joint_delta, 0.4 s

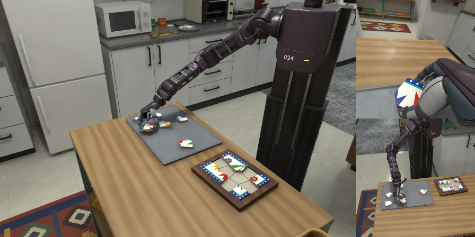R joints -20 51 10 80 39 -27 67, 398 -509 44, 44 26 -86, 51 -86 0, 32, tips 13 7 105, 13 69 105, 5 36 58, -8 33 52, -17 33 47. Torso joints 776. Base. Camera 1174 198 683, -71 -49 -50, -56 83 -2

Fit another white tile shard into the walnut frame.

R602457421595438404488485t501510499i501490499m500500497r500500497l500500498 B500500500
